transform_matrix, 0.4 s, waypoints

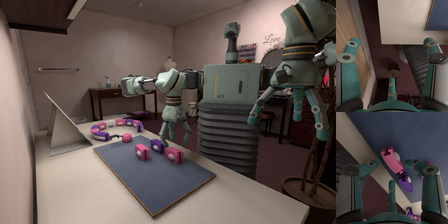R 436 -195 93, 0 0 -100, 3 -100 0, 63, tips 0 -40 147, 34 20 147, -34 20 146. L 547 146 232, 0 0 -100, 0 -100 0, 142, tips 0 82 147, 71 -41 147, -71 -41 147. Base. Camera 1026 7 356, -91 -35 -22, -35 94 -2
right matrix: 1.000 0.029 -0.003 0.436 0.029 -1.000 -0.004 -0.195 -0.003 0.004 -1.000 0.093; gripper: 0.063; thumb: 0.000 -0.040 0.147; index: 0.034 0.020 0.147; middle: -0.034 0.020 0.146
left matrix: 1.000 0.000 -0.002 0.547 0.000 -1.000 0.001 0.146 -0.002 -0.001 -1.000 0.232; gripper: 0.142; thumb: 0.000 0.082 0.147; index: 0.071 -0.041 0.147; middle: -0.071 -0.041 0.147
base: 0.000 0.000 0.000

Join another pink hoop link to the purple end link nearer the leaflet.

right matrix: 0.998 0.055 0.002 0.434 0.055 -0.998 0.001 -0.188 0.003 -0.001 -1.000 0.057; gripper: 0.064; thumb: 0.000 -0.040 0.146; index: 0.034 0.020 0.146; middle: -0.035 0.020 0.146
left matrix: 1.000 0.001 -0.001 0.547 0.001 -1.000 0.001 0.145 -0.001 -0.001 -1.000 0.232
